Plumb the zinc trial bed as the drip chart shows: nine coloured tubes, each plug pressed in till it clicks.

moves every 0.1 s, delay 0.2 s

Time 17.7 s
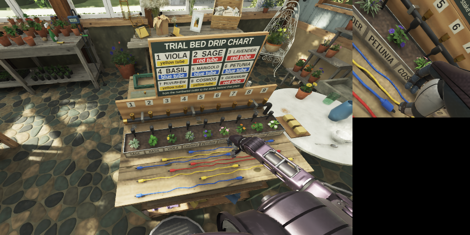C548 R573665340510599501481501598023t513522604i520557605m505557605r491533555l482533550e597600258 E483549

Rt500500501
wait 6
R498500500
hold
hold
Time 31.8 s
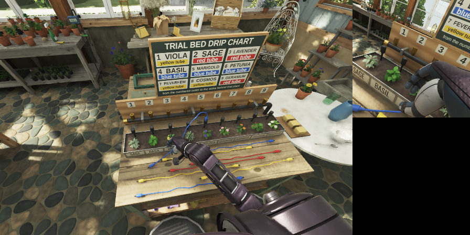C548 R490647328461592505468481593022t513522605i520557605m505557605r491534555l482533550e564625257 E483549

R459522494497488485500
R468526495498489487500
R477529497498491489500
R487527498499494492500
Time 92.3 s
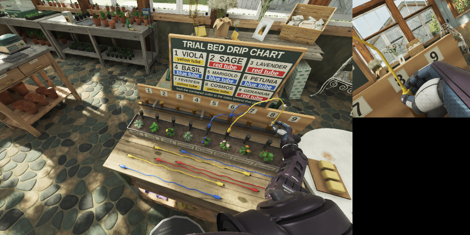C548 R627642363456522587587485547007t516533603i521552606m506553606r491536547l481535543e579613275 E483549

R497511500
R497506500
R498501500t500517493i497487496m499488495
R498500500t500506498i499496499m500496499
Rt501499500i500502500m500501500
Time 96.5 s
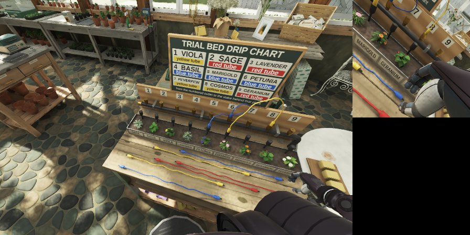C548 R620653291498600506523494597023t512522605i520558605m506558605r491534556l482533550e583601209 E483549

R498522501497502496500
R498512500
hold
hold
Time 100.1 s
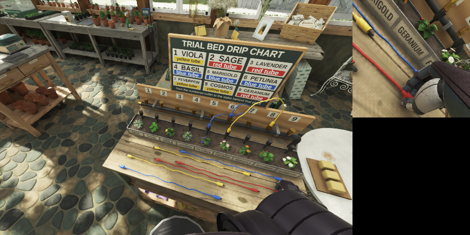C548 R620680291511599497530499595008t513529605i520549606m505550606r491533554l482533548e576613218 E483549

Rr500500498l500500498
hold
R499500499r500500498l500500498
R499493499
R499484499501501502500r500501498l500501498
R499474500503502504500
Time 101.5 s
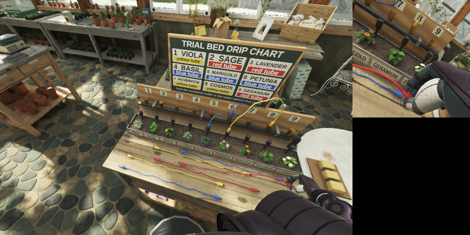C548 R620656293488597520542487590007t513529605i520549606m505550606r492535548l482535543e578606210 E483549

R500483507513506514500
R501485509513506514500
R501487510513506513500
R501488510513506513500
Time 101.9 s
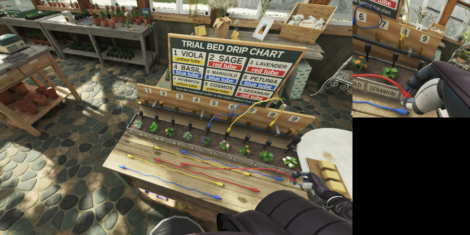C548 R620649295472588538552480583007t513529605i520549606m505550606r492536547l482535543e578606210 E483549

R501489511513506514500
R501490512513506514500
R502491514513506513500
R502492516513506513500
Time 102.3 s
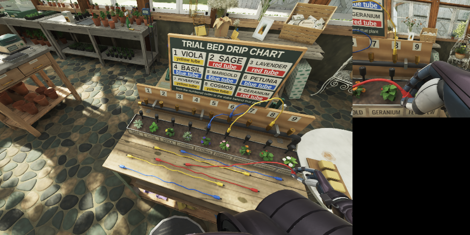C548 R621643300461573556563477575007t513529605i520549606m505550606r492536547l482535543e576610213 E483549

R503493518513506513500
R503494520513506514500
R504495521514506514500
R504496524513506514500
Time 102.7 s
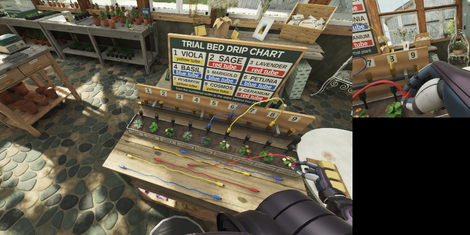C548 R622640306455557569571477566007t513529605i520549606m505550606r492536547l482535543e574615219 E483549

R503497527513506513500
R501499533513506513500
R499501537513506513500
R496504542510505511500
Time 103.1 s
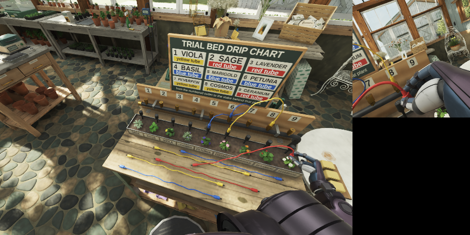C548 R624638317452530582582481555007t513529605i520549606m505550606r492536547l482535543e572620230 E483549

R492507545508504508500
R490510542504502505500
R491511535502501502500
R494511523
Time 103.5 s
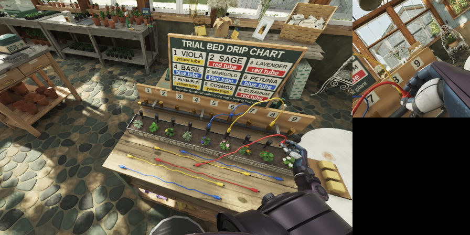C548 R622639333454512588587486547007t513529605i520549606m505550606r492536547l482535543e569623246 E483549

R496510512500501500500
R498506504
hold
hold
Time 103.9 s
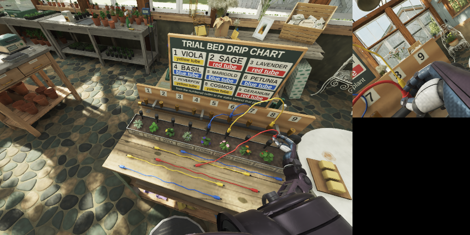C548 R621643342454510588587486547007t513529605i520549606m505550606r492536547l482535543e568623256 E483549

hold
hold
hold
R498500499
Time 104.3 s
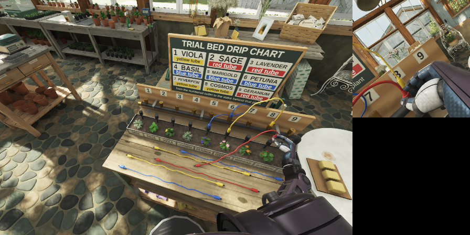C548 R621644342455510589588486546007t513529605i520549606m505550606r492536547l482535543e568623257 E483549

hold
hold
R499499500
hold
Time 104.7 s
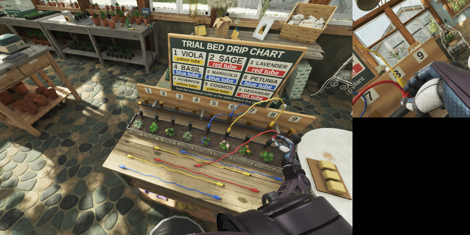C548 R620644342455510589588486546007t513529605i520549606m505550606r492536547l482535543e568623257 E483549

hold
hold
hold
hold
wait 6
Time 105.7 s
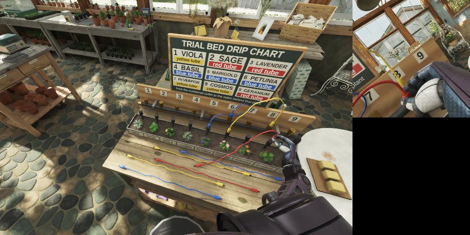C548 R620644342455510589588486546007t513529605i520549606m505550606r492536547l482535543e568623257 E483549

hold
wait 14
R499501500498499499500
R499502500497499498500
R499503499
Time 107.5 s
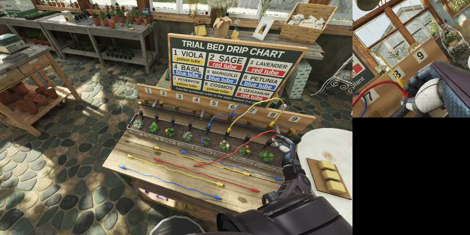C548 R620644342455510589588486546007t513529605i520549606m505550606r492536547l482535543e568623257 E483549

R499504499499500499500
R499504500
R499504500
R499504500
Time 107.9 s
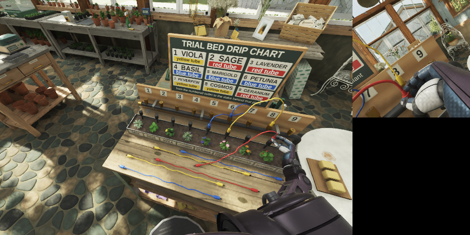C548 R620646342454514588587486547007t513529605i520549606m505550606r492536547l482535543e569623256 E483549

R498504500
R498504500
hold
hold
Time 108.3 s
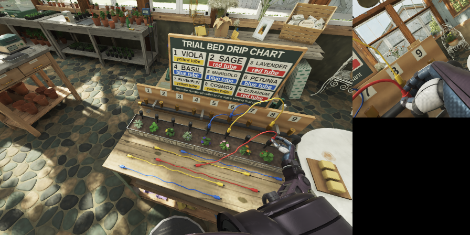C548 R621647342454514588587486547007t514530604i520549606m505550606r492536547l482535543e569623258 E483549

hold
R498503500t501521492i498489496m500489495
R497506500t502526488i498487494m499486493
R497507500t502527488i497486494
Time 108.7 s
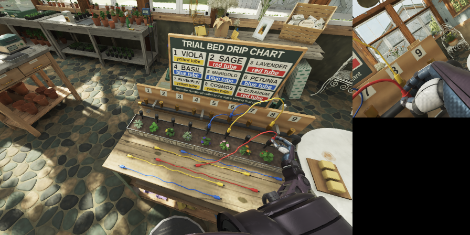C548 R621647342454514588587486547007t514530604i520550606m505550606r492536547l482535543e569623258 E483549

R497508500
R497510500
R496511500
R496512500
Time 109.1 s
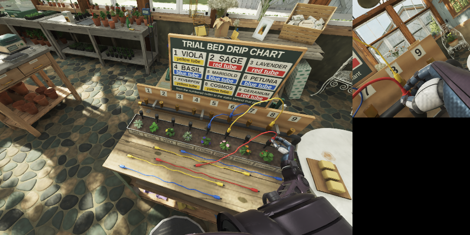C548 R621648342454513588587485547006t515532604i520551606m503550606r492536547l482535543e570623259 E483549

R496513500
R496515500
R496516500
hold
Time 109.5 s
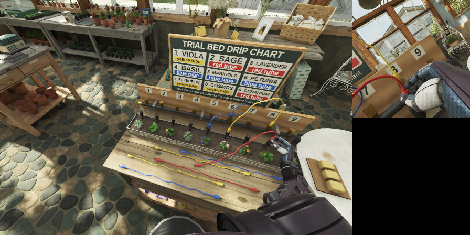C548 R621649342455512588587484547006t518534604i521554606m503551606r492536547l482535543e571622261 E483549

hold
hold
R497507500498500501500
R499501500499499500500t498517492i497485495m502487494
R499500500t499506498i499495499m501496499
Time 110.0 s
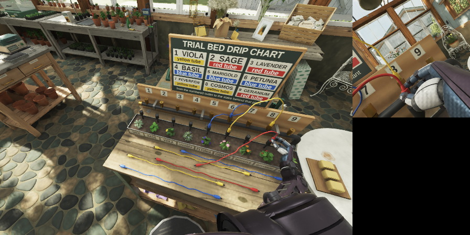C548 R622649342455512588587483547006t519535604i522555607m503551606r492536547l482535543e571622262 E483549

Rt501499500i500502500m499501500
Rt500498500i500505500m498503500
Rt500497500i500506500m499505500
Rt496490500i499505499m501507499r500500503l500499503
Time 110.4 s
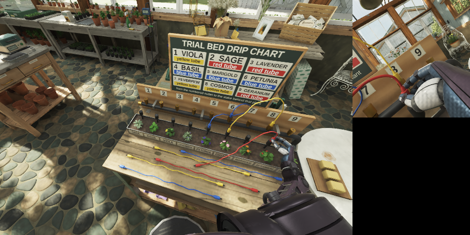C548 R621649341454512588586483548008t519532604i522555607m503552606r492536547l482535543e570622260 E483549

Rt494489499i498501499m502504499r500499503
Rt495493500i498498499m502501499r500499506l501498505
R498498500500501501500t497498500i499497500m502499500r500499504l500500503
R499496501499501504500r500499504l500500502
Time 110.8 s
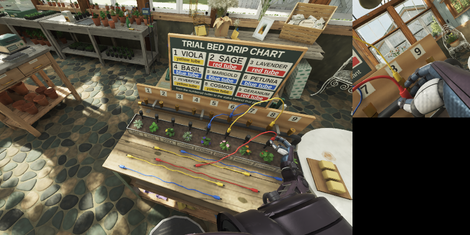C548 R621649341454513588586484548023t516524604i521560606m503558606r492535550l481534545e570622259 E483549

R499493502497501508500r500500502l500500501
R499492502496501509500t499500500l500500501
R498493501497501508500r500500501
R498495501498501506500l500500501
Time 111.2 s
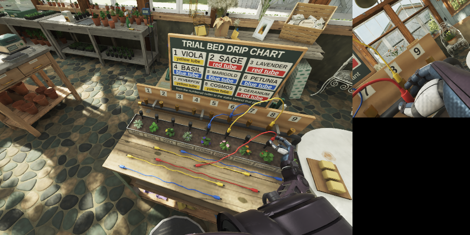C548 R621648341454512588588489547023t513522604i520558606m505557605r492534555l482534548e569623258 E483549

R498496501498501504500l501499501
R499498501499500502500
R499499500
hold
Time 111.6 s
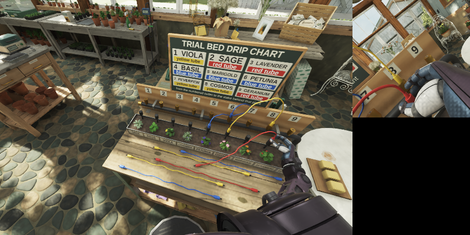C548 R620646342454511588589499546023t513522604i520558606m505557605r492534555l482533550e569623255 E483549

Rt500504501i500493500m500494500
Rt500504501
Rt500505500i500493500m500494500
Rt500507499i500493499m500494499
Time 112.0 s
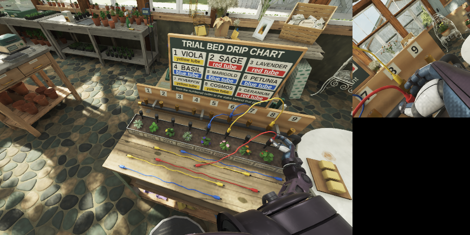C548 R621646342454511588589500546021t513522605i520556606m505556606r492534555l482533550e569623254 E483549

Rt500506499i500493499m500494499
Rt500501500i500494500m500499500
Rt500502499m500498499
Rt501513496i498495498m500493497r500500499l500500499
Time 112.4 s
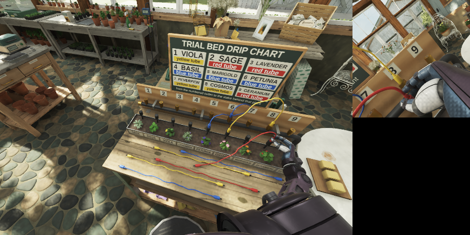C548 R621646342454511588589500546008t513528605i520546605m505550606r492534555l482533550e569623254 E483549

Rt502523491i497491495m499488494r500500497l500500498
Rt503528488i496488494m499486493
Rl501500498
R499502500t501519492i499492496m499490495r500500498l501501498
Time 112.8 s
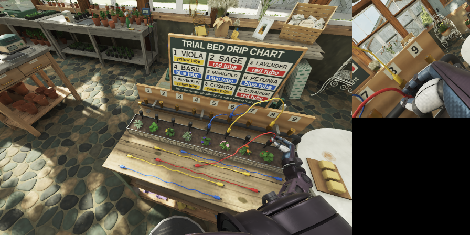C548 R621646342454511588589500546004t514530604i520544605m506549605r492534554l482533549e569623254 E483549

R499504500t501521491i500490496m497489495r500500498
R499506500t502524489i500489495m497487494r500500498l500500498
R499507500t501526488i498488494m498486493r500500498l500500498
R498508500r500500498
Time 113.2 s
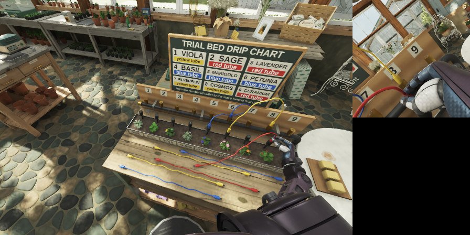C548 R621646342454510588589500546003t515531604i519544605m507549605r492534552l483534546e570623255 E483549

R498509501t500525488r500500498l500501498
R498511501
R498512501
R498511500r499501499l500501499
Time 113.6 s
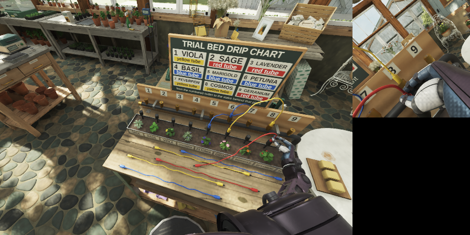C548 R621647343454510588589499546003t517532604i520545605m508549606r492534549l482534544e570623257 E483549

R498511500
hold
hold
Ri496486494r500501499
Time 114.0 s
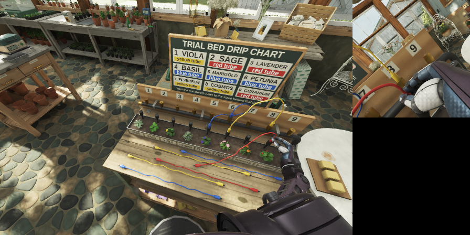C548 R622648343454509588589499546003t519532604i520545605m509549606r492534548l482535543e571622258 E483549

hold
hold
R499505500
R499501500t498524489r500501500
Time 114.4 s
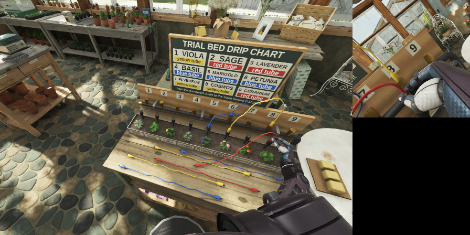C548 R622648343454509588589499546003t519532604i518546606m509549606r491535547l482535543e571622259 E483549

R499500500t497517493i500491496m496489495r500500501l500499501
Rt495503498i502501499m497498498r500499505l501498505
Rt495493500i502510500m498505499r500497505l500499505
Rt494492500m500506500r500499506l500499505
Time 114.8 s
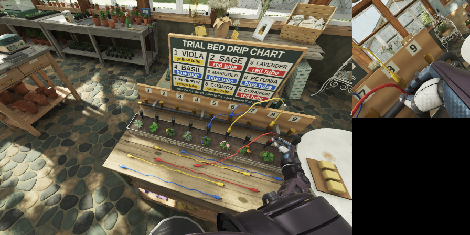C548 R621648343454510588589499546003t518532604i517545605m508549605r492536547l482535543e570623257 E483549

Rt494492500i501508500m499506500
Rt494495500i500502500m499503500l500499502
Rt498499500r500500501
R499498498t501499500i500502500m500501500r500500501
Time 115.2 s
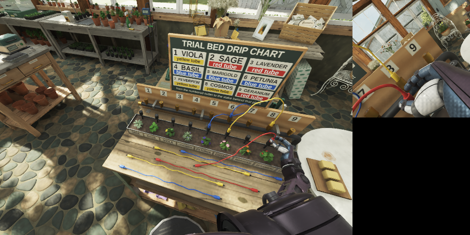C548 R621648342454511588589500546018t513524604i520555605m506555605r492534554l482533549e570623256 E483549

R502496491e504499491
R505494483e505499483
R506491472499499499500e504499474
R503488463499498497500e502499466
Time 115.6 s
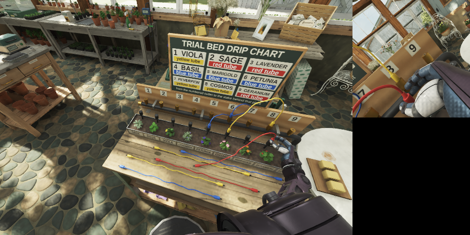C548 R621648342454511588589500546022t512522604i520556605m505556605r492534555l482532550e570623255 E483549

R496486456497496494500e499498458
R489486453496493492500
R481489458494490489500
R476492465493489487500
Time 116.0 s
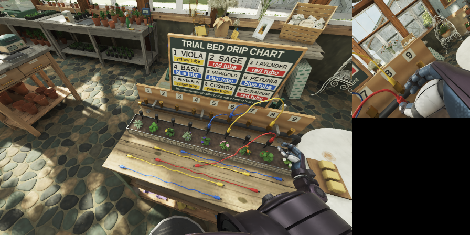C548 R623644327452515587587498548023t513522604i520557605m505557605r492534555l482532550e570623241 E483549

R472495475493488486500
R471496483493488486500
R469498489492488485500
R468499493492489485500
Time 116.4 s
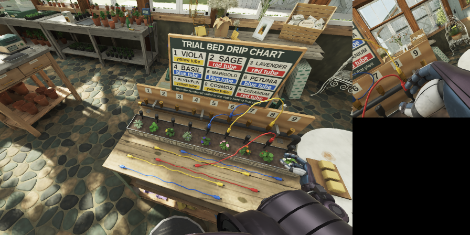C548 R614641313445531578579489560023t513522604i520557605m505557605r492534555l482532550e568620225 E483549

R465500496493488486500
R464500498493488486500
R462501502492488486500
R460502504492488486500
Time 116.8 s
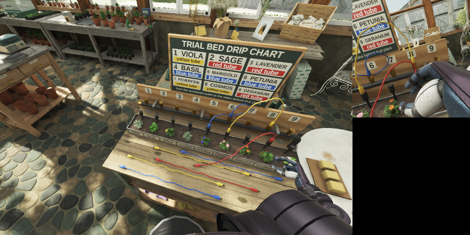C548 R602641309442550564565481573023t513522604i520557605m505557605r492534555l482532550e566618217 E483549

R457502507492489486500e507490488
R455502509492489486500e515486489
R453503510493488486500e514490496
R452504511493488486500e504501505
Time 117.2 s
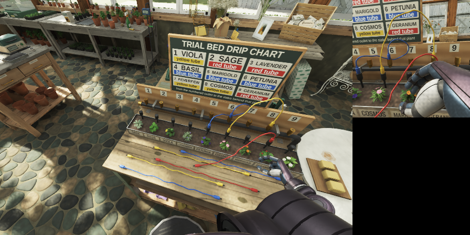C548 R587642309445567549549479585023t513522604i520557605m505557605r492534555l482532550e566615211 E483549

R450505514492488486500e497509513
R450506515492489485500e501510518
R451507515492488485500
R452509515492489486500
